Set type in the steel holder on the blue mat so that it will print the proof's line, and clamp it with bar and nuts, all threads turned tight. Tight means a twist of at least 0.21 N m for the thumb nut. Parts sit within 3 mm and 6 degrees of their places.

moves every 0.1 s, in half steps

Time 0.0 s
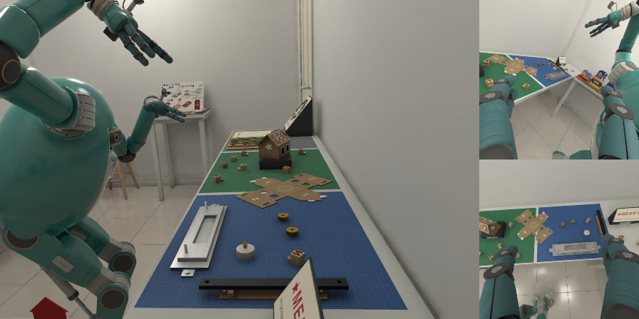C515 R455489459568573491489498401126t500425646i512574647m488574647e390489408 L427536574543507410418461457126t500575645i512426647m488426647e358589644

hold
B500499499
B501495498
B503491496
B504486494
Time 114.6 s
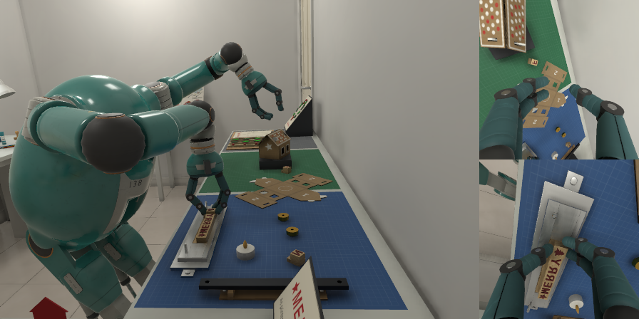C515 R479583448503600499596498527015t500483645i512513646m488517647e453523378 L528536535556583491574446460031t500525646i512476647m488476647e474497611

R504506498501500508500
R502504499m500496499
hold
hold
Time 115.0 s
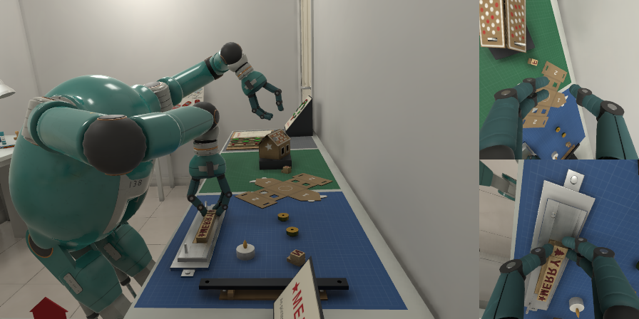C515 R479584448499600500596501527015t500483645i512513646m488517647e453524378 L528536535556583491574446460031t500525646i512476647m488476647e474497611

hold
Rt500501500m500498500
Rt500499500m500499500
Rt500498500i500502500m500501500
Rt500497500i500503500m500503500
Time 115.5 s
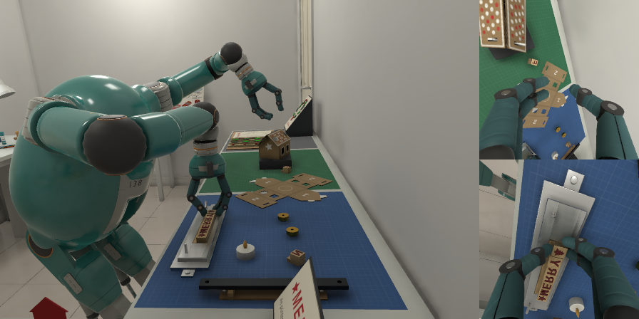C515 R479584448499600500596501527016t500482646i512513646m488517647e453524378 L528536535556583491574446460031t500525646i512476647m488476647e474497611

Rt500496500i500505500m500504500
Rt500493500i500510501m500508500
Rt500494500i500510501
Rm500505499
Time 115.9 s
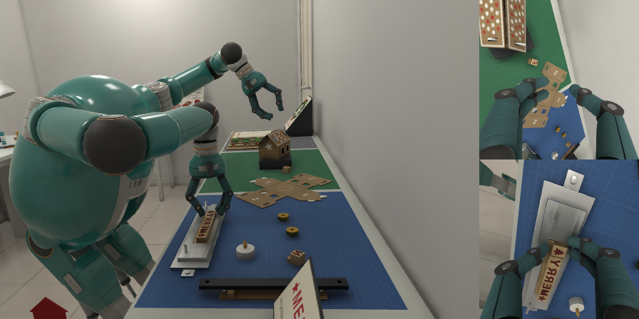C515 R479584448499600500596501527031t500475646i512522647m488524647e453524378 L528536535556583491574446460031t500525646i512476647m488476647e474497611

Rt500498500i500504500
hold
R500492500500504500500
R499474498500510500500i500501500
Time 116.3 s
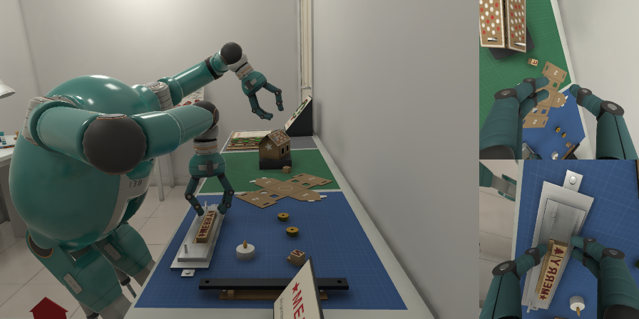C515 R479584448499600500597501526036t500473646i512525647m488526646e453524378 L528536535556583491574446460031t500525646i512476647m488476647e474497611

R501460487500528494500
R503454471503556486500
R503460455506578482500e452468462
R504474446507590480500e440470455
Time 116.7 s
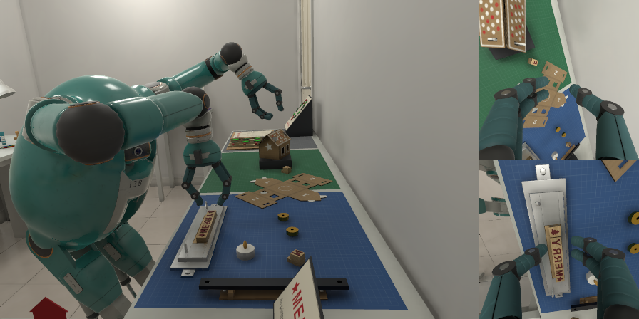C515 R480574441509600500598491481036t500473646i512526647m488526646e447518373 L528536535555583491574446460031t500525646i512476647m488476647e474498611

R505486444511594478500
R506494446513596479500
R505500448516596481500
R504500453518594480500
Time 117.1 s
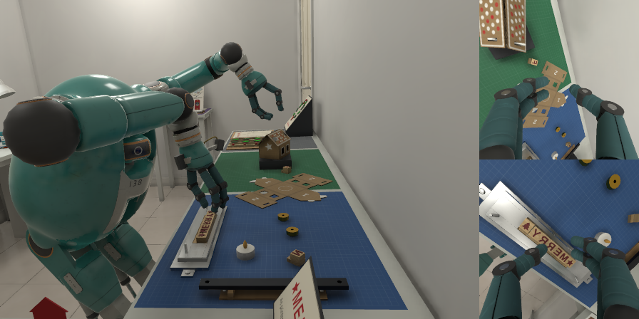C515 R482573429524597498559484421036t500473646i512526647m488526646e434515365 L528536535555583491574446460031t500525646i512476647m488476647e474497611

R504500453519594479500
R504500453522594480500
R503500455525594481500e455492484
R504502457527594480500e457490485
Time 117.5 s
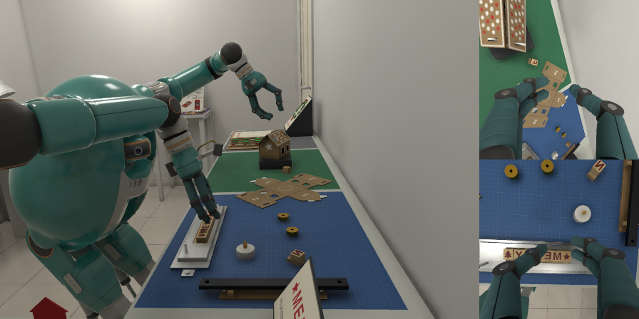C515 R483573420534594494502493400036t500473646i512526647m488526646e423514360 L528536535556583491574446460031t500525646i512476647m488476647e474497611

R505502459527592480500
R504500457529592481500
R506500456533590480500
R506500456534590482500
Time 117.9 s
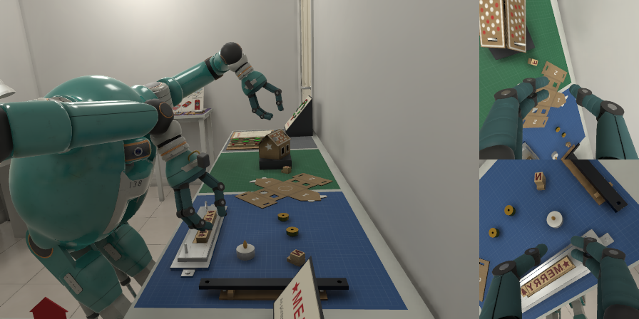C515 R484573410542590488434521428036t500473646i512526647m488526646e415513358 L528536535556583491574446460031t500525646i512476647m488476647e474498611

R506500456534590484500
R507500458536590483500
R507500458538590487500
R507498454538590493500e485488500
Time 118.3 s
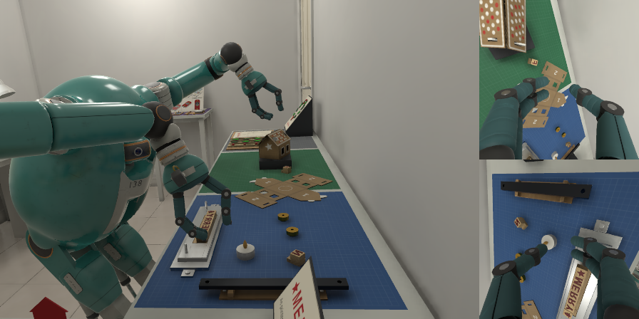C515 R486573401542589484410540483036t500473646i512526647m488526646e409513357 L528536535556583491574446460031t500525646i512476647m488476647e474498611

R507498454538590497500e492486501
R509498453538590502500e496492500
R509500453537590506500
R510500450536592509500
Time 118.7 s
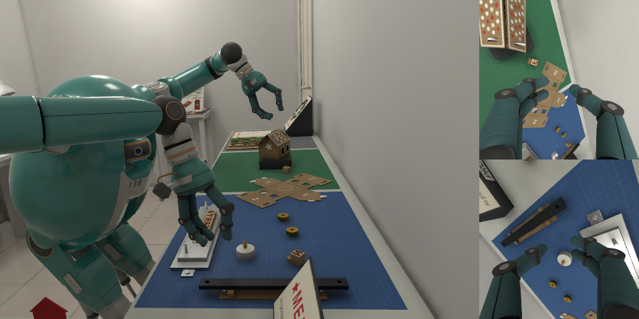C515 R487573390528595485426531560036t500473646i512526647m488526646e408511357 L528536535556583491574446460031t500525646i512476647m488476647e474497611

R510502446533592512500
R511502443530592516500
R511510443527588519500
R510518446524580521500
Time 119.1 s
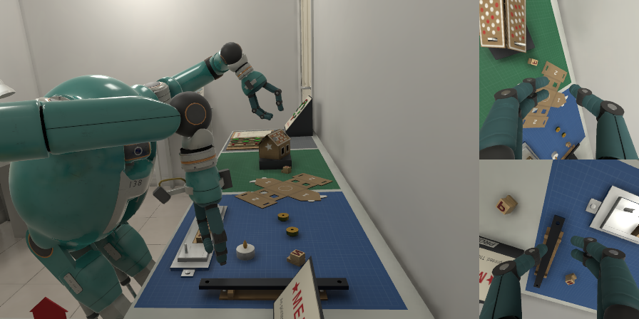C515 R489575378509599494479507597036t500473646i512526647m488526646e412514357 L528536535556583491574446460031t500525646i512476647m488476647e474497611

R508524458518566517500
R503526477510546513500
R501522491505526507500
R501510497501510502500
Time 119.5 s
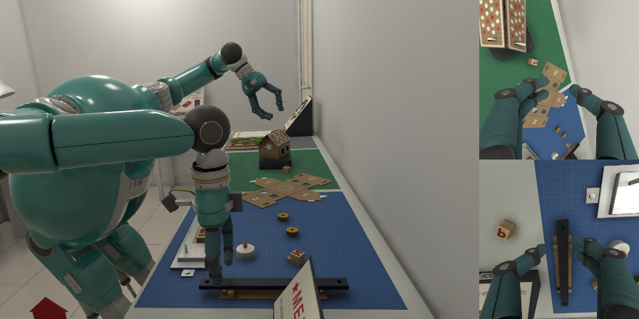C515 R490580374500600500508500600036t500473646i512526647m488526646e416518358 L528536535556583491574446460031t500525646i512476647m488476647e474497611

R500502500
hold
hold
hold
R495508504
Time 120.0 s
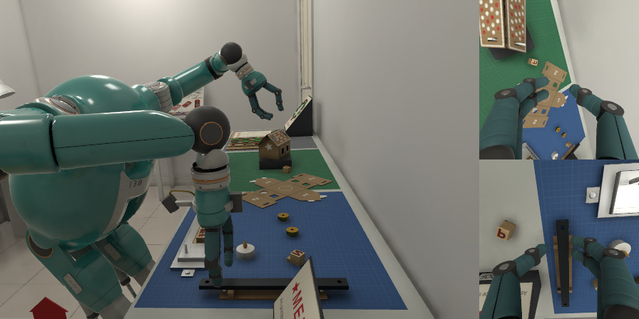C515 R490580374500600500508500600036t500473646i512526647m488526646e416518358 L528536535556583491574446460031t500525646i512476647m488476647e474497611

R490516508502500499500
R489526509
R490530508503500501500
R494530507
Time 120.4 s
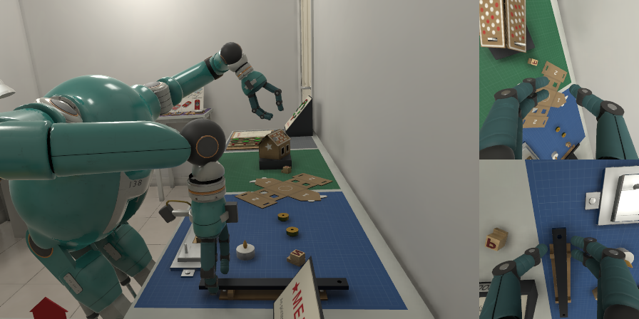C515 R487585376500600501508499600036t500473646i512526647m488526646e415519357 L528536535556583491574446460031t500525646i512476647m488476647e474497611

R499522503
R500512500
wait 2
R500500500
Rt500505500i500496500m500496500
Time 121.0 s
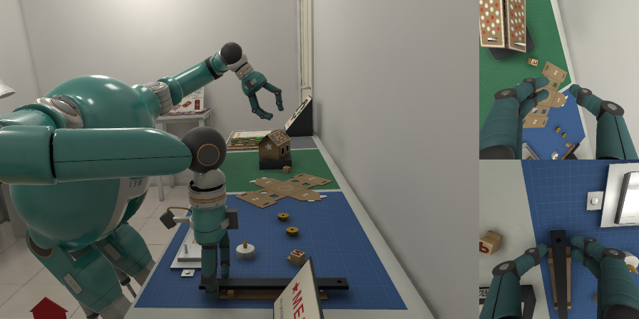C515 R487588376500600501508499600036t500473646i512526647m488526646e415520357 L528536535556583491574446460031t500525646i512476647m488476647e474497611

Ri500495500m500495500
Rt500505500i500495500
Rt500505500i500495500m500495500
Rt500505500i500495500m500495500
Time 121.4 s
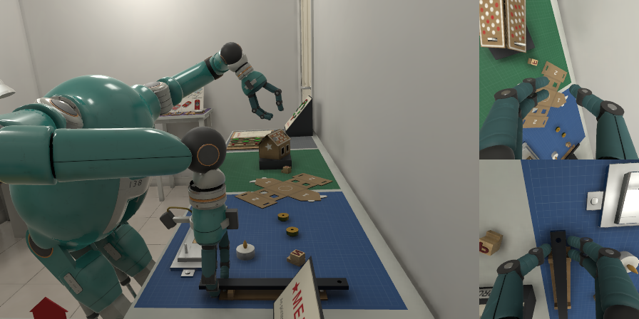C515 R487588376500600501508499600023t500480646i512520647m488520646e415520357 L528536535556583491574446460031t500525646i512476647m488476647e474497611

Rt500505500i500495500m500495500
Rt500505500i500495500m500495500
Rt500501500i500499500m500499500
Rt500513494i500490496m500491496
Rt500525487i500481491m500482492
R500498500499500498500t500533480i500474487m500475488
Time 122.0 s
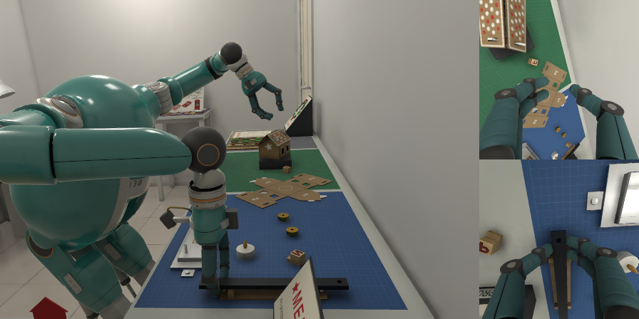C515 R487588376500600501508499600017t500483645i512517646m488517646e415520357 L528536535556583491574446460031t500525646i512476647m488476647e474497611

R498486501499500487500t500531482i500475488m500476489
R494470502499498477500i500474488m500475489
R490450508499486481500
R491438519500472494500
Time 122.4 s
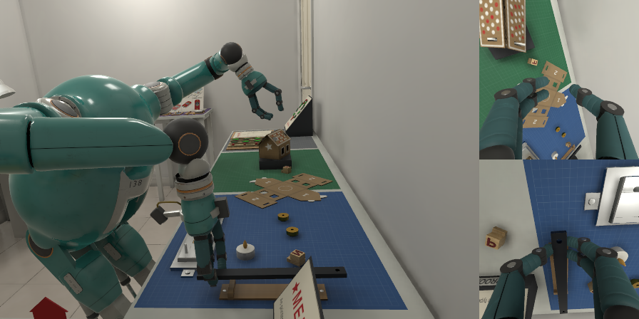C515 R486582376511599501504499600015t500484645i512517646m488517646e408515356 L528536535556583491574446460031t500525646i512476647m488476647e474497611

R488444533499454498500
R480458545500440500500
R475472549500434500500e494482502
R476484551500434500500e496486502
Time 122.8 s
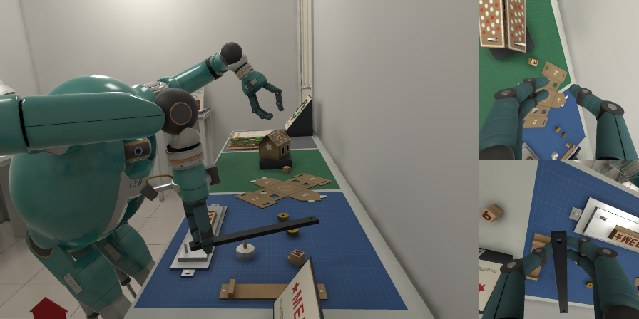C515 R483572385510599505464499593016t500484645i512516646m488517646e407511357 L528536535556583491574446460031t500525646i512476647m488476647e474497611

R479494550500436500500
R479498550500434500500
R479498550500434500500
R477502550502434499500
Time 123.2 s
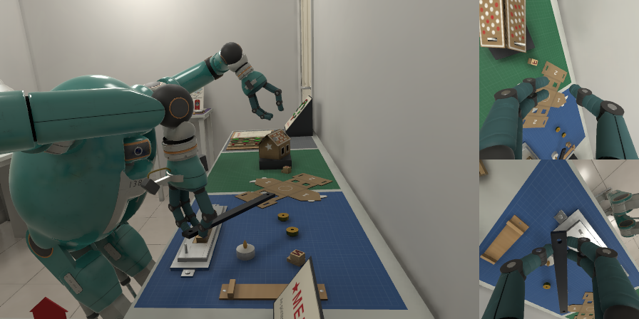C515 R478571396506599508425499566016t500484645i512517646m488517646e408511357 L528536535556583491574446460031t500525646i512476647m488476647e474497611

R478504552502436499500
R476506553503436501500
R479512550501444502500
R482518544500454500500
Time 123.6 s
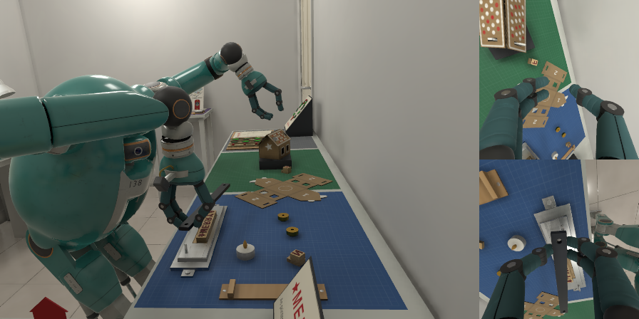C515 R473573407501599511403498526016t500484645i512517646m488517646e411514357 L528536535556583491574446460031t500525646i512476647m488476647e474497611

R488522529502466499500
R493522514502478499500
R498514505
hold
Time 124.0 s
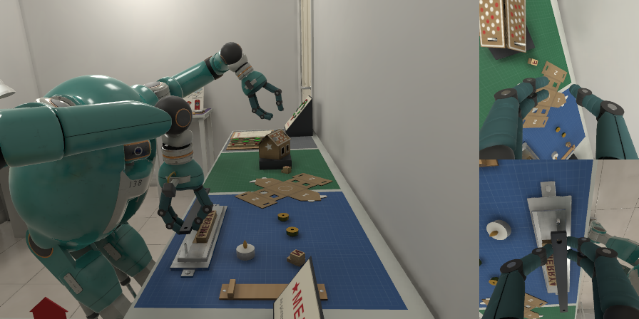C515 R471577411500599511400499508016t500484645i512516646m488517646e413517357 L528536535556583491574446460031t500525646i512476647m488476647e474497611

R500500500
R500500500501500502500t500530483m500474487
hold
hold
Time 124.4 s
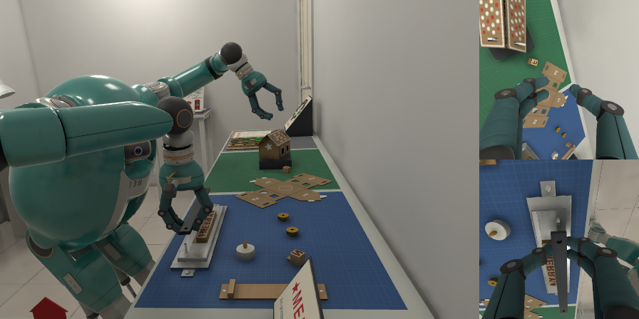C515 R471577411499599511400498508016t500484645i512516646m488517646e414517357 L528536535556583491574446460031t500525646i512476647m488476647e474497611

hold
R501506491
R499514481
R497518477
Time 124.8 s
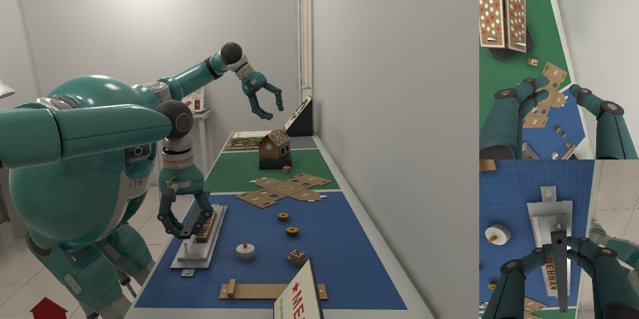C515 R471579409499599511400498508015t500484645i512516646m488517646e413517357 L528536535556583491574446460031t500525646i512476647m488476647e474497611

R499516481502502499500
R500508489
hold
hold
hold
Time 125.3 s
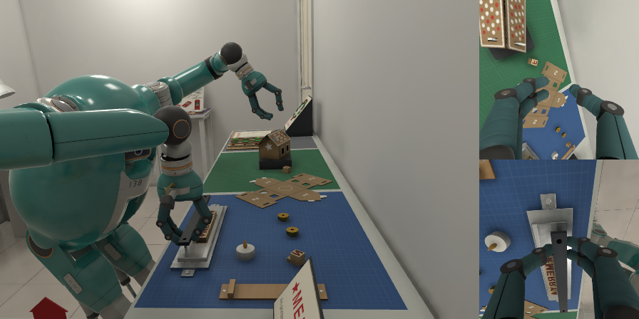C515 R471581407499599512400498509015t500484645i512516646m488517646e410517357 L528536535556583491574446460031t500525646i512476647m488476647e474497611

hold
R501504502
R501506502500498500500
R500508500
R500508500
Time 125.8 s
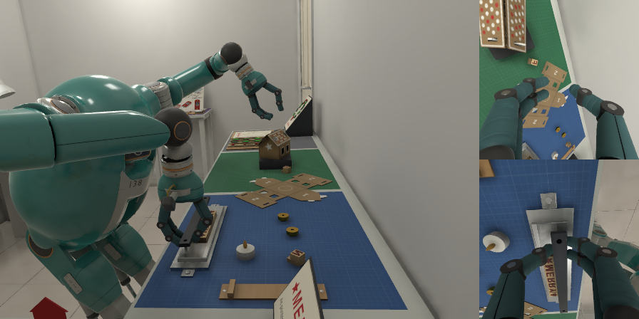C515 R471582407499599511400498508015t500484645i512516646m488517646e411517357 L528536535556583491574446460031t500525646i512476647m488476647e474497611

R500506500498500501500
R500504500
hold
hold
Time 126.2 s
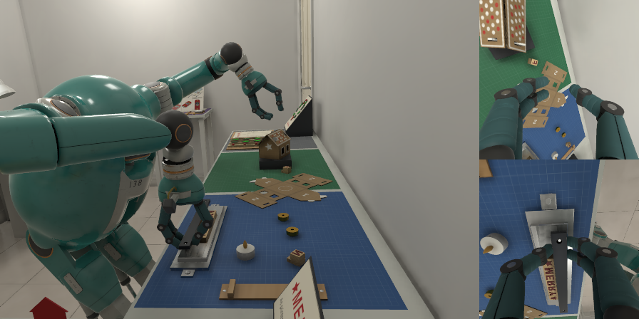C515 R471583407499599510400498508015t500484645i512516646m488517646e412518357 L528536535556583491574446460031t500525646i512476647m488476647e474497611

hold
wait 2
R501508502497502499500
R501516502495502498500
hold
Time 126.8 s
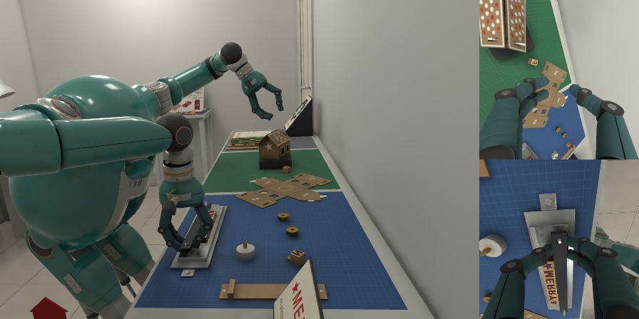C515 R471585407500600508400499509016t500484645i512517646m488517646e412519357 L528536535556583491574446460031t500525646i512476647m488476647e474497611

R500504500
Re501492502
hold
hold
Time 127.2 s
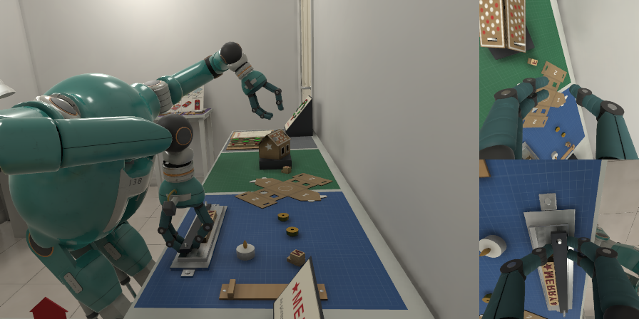C515 R471585407500600507400499509016t500484645i512517646m488517646e412518357 L528536535556583491574446461031t500525646i512476647m488476647e474496611

hold
R500502500500500500500t500523489i500481492m500479490
Rt500508497i500493498m500493497
Rt500499500i500501500m500501500
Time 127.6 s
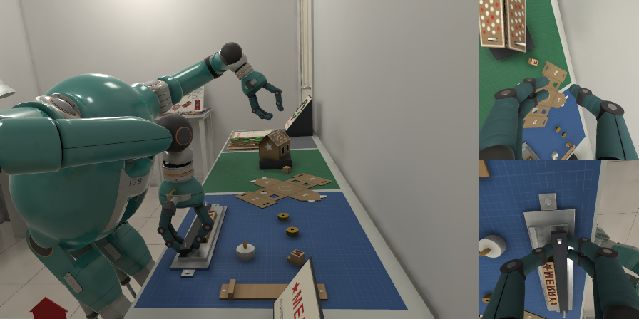C515 R471585407500600507400499509016t500484645i512517646m488518647e413518357 L528536535555583491574446460031t500525646i512476647m488476647e474497611

Rt500498500i500502500m500502500
Rt500497500i500502500m500502500
Rt500495500i500503500m500503500
Rt500489501i500508500m500508500
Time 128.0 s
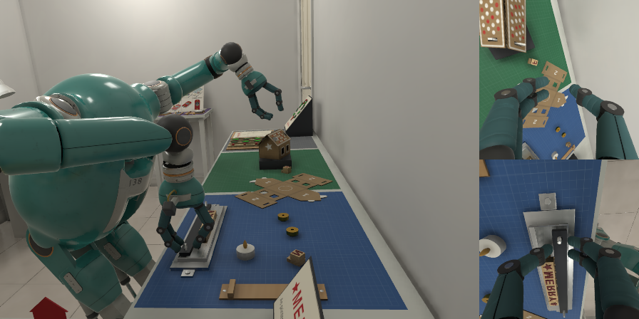C515 R471585407500600507400499509022t500482644i512521647m488521647e412518357 L528536535556583491574446460031t500525646i512476647m488476647e474497611

Rt500487501m500506500
Rt500488501i500504500
Rt500490501
R500498500
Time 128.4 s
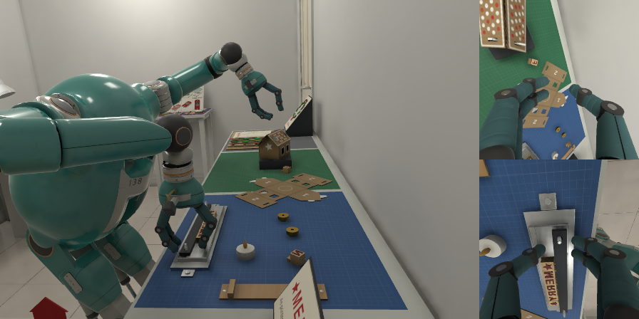C515 R471585407500600507400499509041t500469645i512527647m488527647e412518357 L528536535556583491574446460031t500525646i512476647m488476647e474497611

R500484500498498501500
R507466501497492497500t500498501
R527450508492472486500t500504500
R550446516483450475500t500505500
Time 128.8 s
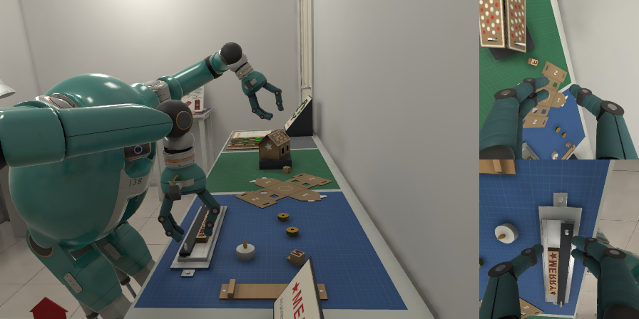C515 R475577408506600503400506495042t500468646i512527647m488527647e414517357 L528536535556583491574446460031t500525646i512476647m488476647e474497611

R570460523474436463500t500505500
R582482527470428458500
R584494526470422465500
R586498525469418476500e550518516
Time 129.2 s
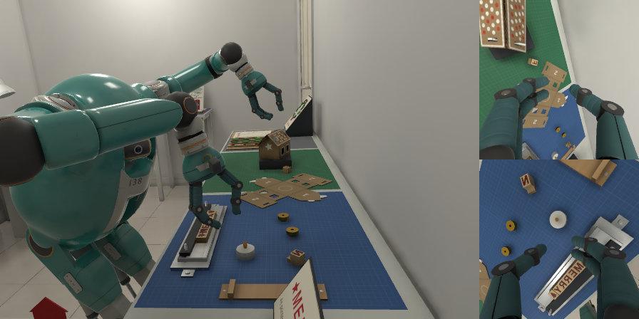C515 R493573414533594494423523441038t500472646i512527647m488527647e423520360 L528536535556583491574446460031t500525646i512476647m488476647e474497611

R591498525470414491500e563512526
R593500527473412507500e575510534
R598498527477414523500
R597502525481418534500
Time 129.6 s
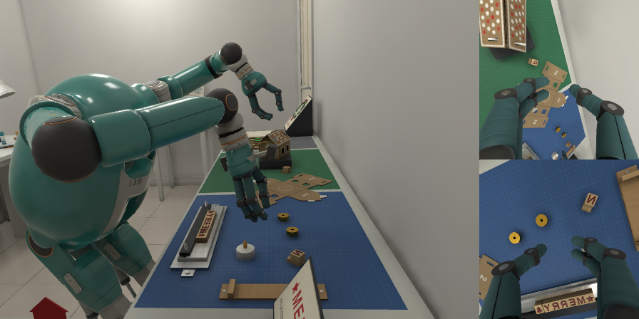C515 R510573419530595496466507406038t500472646i512527647m488527647e440523368 L528536535555583491574446460031t500525646i512476647m488476647e474497611

R590504524490430539500
R580512521496442538500
R558520515500458530500
R531526507499474520500
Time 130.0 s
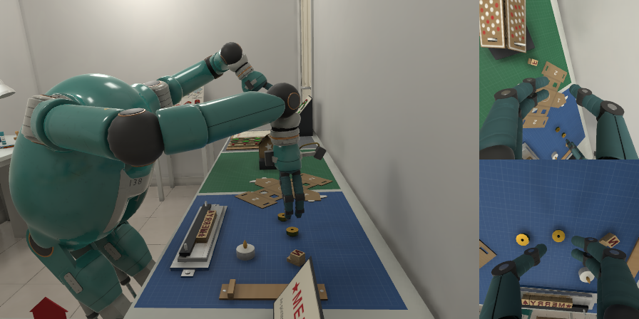C515 R527577424502600500510500401038t500472646i512527647m488527647e460523386 L528536536556583491574446460031t500525646i512476647m488476647e474497611

R511522500499486509500
hold
hold
hold
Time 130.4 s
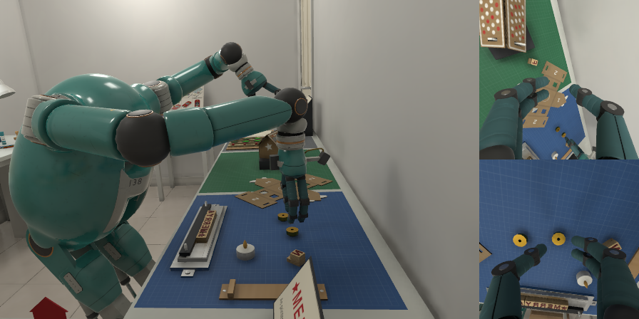C515 R527579424500600500515500401038t500472646i512527647m488527647e462524388 L528536535556583491574446460031t500525646i512476647m488476647e474497611

hold
R502512499
R500524500497500499500
R498536501496500500500
R499540503496502500500
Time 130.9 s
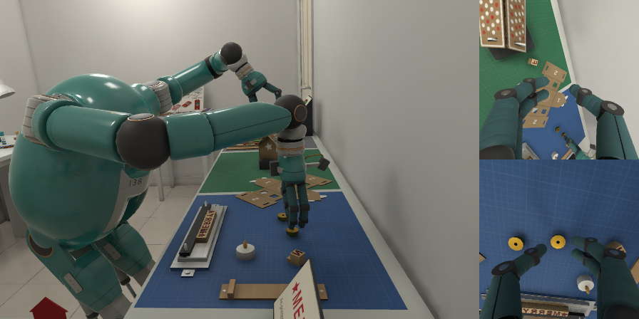C515 R527583424500600498515498401038t500472646i512527647m488527647e462526389 L528536535556583491574446460031t500525646i512476647m488476647e474497611

R501538502
R500528500
R500514500
hold
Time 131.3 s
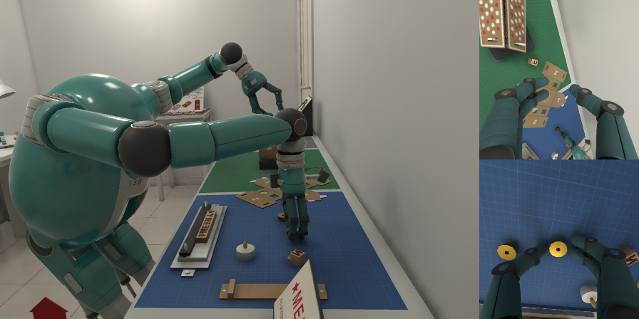C515 R527589424500600497514497401038t500472646i512527647m488527647e462529389 L528536535555583491574446460031t500525646i512476647m488476647e474497611

hold
hold
Rt500506500i500495500m500494500 Lt500503500i500497500m500497500
hold
Rt500506500i500495500m500494500
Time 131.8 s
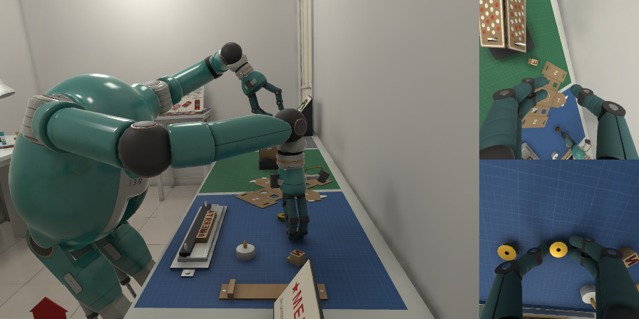C515 R527589424500600497514497401029t500477646i512523647m488522647e462529389 L528536535556583491574446460036t500527646i512474647m488474647e474497611

Rt500506500i500495500m500494500
Rt500506500i500495500m500494500
Rt500506500i500495500m500494500
Rt500500499i500495500m500499500
